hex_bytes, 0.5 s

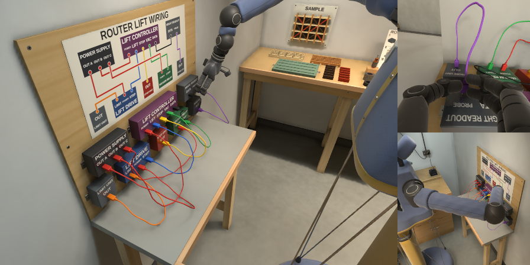R 17 551 1125, -35 93 11, -41 -4 -91, 5, tips 0 -14 159, 15 12 161, -15 16 163. Base. Camera 768, 0 58 81, 100 0 0

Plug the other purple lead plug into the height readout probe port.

73A7F884A800800800FFF8008337D88007DA7ED8007DA7E67FF800800
